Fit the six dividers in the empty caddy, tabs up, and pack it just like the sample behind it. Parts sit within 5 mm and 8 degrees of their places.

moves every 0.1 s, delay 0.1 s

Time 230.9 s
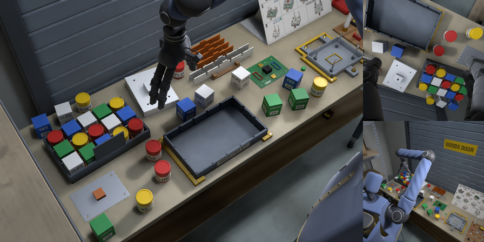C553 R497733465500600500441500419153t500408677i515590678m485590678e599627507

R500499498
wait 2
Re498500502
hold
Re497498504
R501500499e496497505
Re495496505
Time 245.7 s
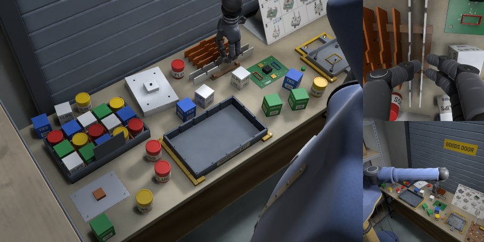C553 R548794560500600500558500419008t500484677i515514678m485514678e635653525

R501509498
R501503499
hold
hold
R500498498500499500500t500504500i500496500m500496500
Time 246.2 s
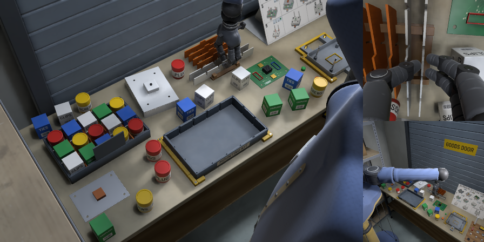C553 R548801560500600500558500419008t500484677i515514678m485514678e633654526

Rt500505500i500495500m500495500
Rt500505500i500495500m500495500
Rt500501500i500499500m500495500
Rt500511495i500492496m500492496
Rt500522488i500484492m500484492
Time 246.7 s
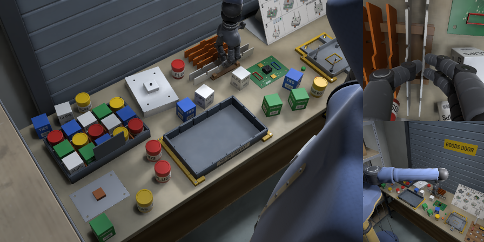C553 R548801560500600500559500419001t500487677i515511679m485511679e633654526

Rt500530482i500478488m500478488
Rt500528483m500479489
Rt500528484i500478489m500478489
hold
hold
R500495499
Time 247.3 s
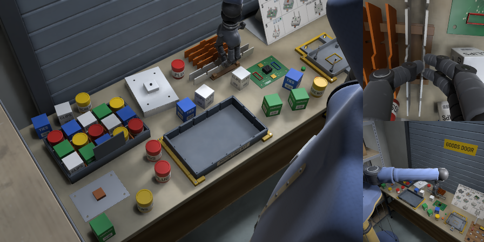C553 R548801560500600500559500419000t500490676i515510677m485509677e633654526

R500491499
R500483498
R500475498
R500467496
R500463491
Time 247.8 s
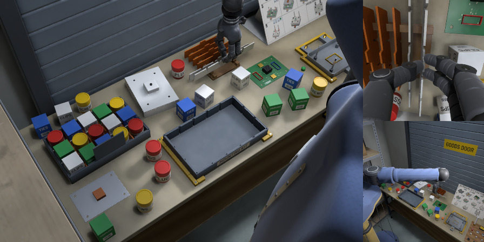C553 R548793560500600500559500419000t500490676i515509677m485509678e636653525

R499464484
R499470476499500499500
R497479467
R497487459498501498500e501496500
R496493451e499496500
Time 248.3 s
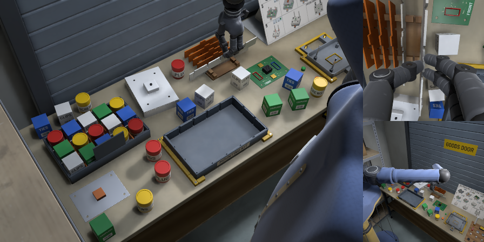C553 R547778548500600500559500419000t500490676i515509677m485509678e644650523

R495497448498500499500e498499500
R496499446498500499500e497501500
R496498446498500499500
R496499445498500499500
R496499446497500498500
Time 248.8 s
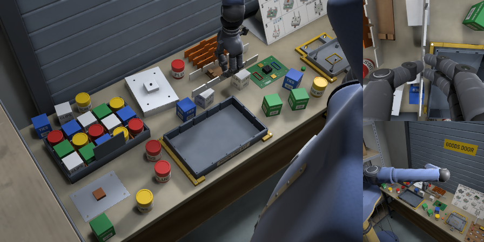C553 R545777521502600498558497419000t500490676i515509677m485509678e643649523

R496499446
R495499446498500499500e484500505
R496499446498500499500e481499506
R496500447498500499500e478501506
R496503447498500499500e476503505
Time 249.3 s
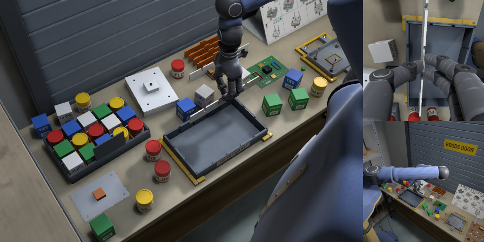C553 R542778492504600495558494419000t500490676i515509677m485509678e634649526

R496506449497500499500e474503505
R497510454
R497513461498500499500
R498514470
R498513479
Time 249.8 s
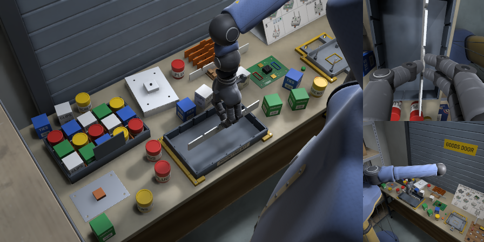C553 R541782469506600492558490419000t500490676i515509677m485509678e617652528

R500509487
R500505493
R501502497
hold
hold
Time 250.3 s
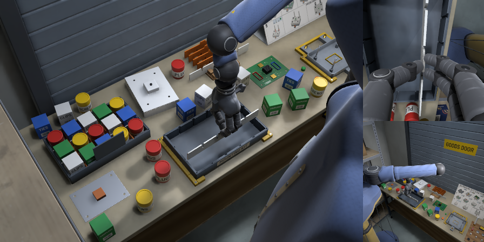C553 R540788463506599492558490419000t500490676i515509677m485509678e612655529

hold
R499500499
R498502500
R497502500500501500500
R497502500
R497503500499500501500t500527485m500477488
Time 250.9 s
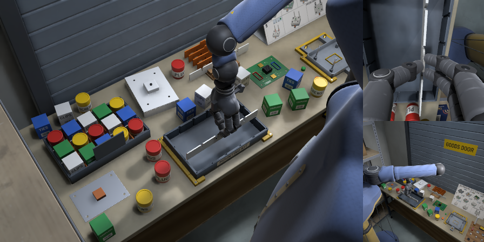C553 R539789464506599491558489419000t500490676i515509677m485509678e611655529

R498504500
R499504499
R499504498
R500504498
R501504499
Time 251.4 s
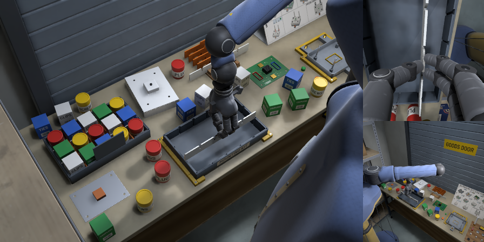C553 R538791464505599490558489419000t500490676i515509677m485509677e611657529

R501504499
R500504499
R500505499
R500505499
R500503498
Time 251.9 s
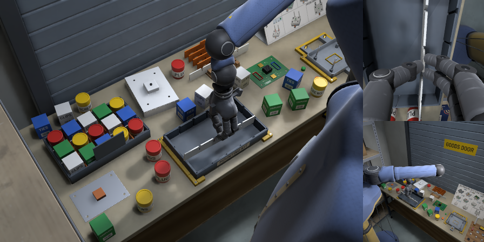C553 R538795464505599490558489419000t500490676i515510677m485509677e611658529

R500501498
Re498497500
hold
hold
R501504499
